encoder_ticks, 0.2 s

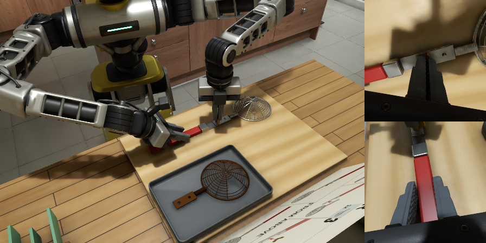R joints 94 21 -108 94 -44 35 -58, 408 99 892, -15 75 -64, 98 21 1, 23. L joints 109 55 -108 118 -82 83 -137, 382 215 904, 0 0 -100, 30 95 0, 2. Torso joints 339. Base. Camera 952 -34 1468, -71 18 -69, 29 96 -5
3120,2292,818,3116,1544,2445,1389,23,3287,2676,815,3396,1118,2989,494,2,339,0,0,2048

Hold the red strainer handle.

3120,2290,815,3116,1541,2445,1389,0,3286,2675,814,3395,1118,2987,495,34,339,0,0,2048
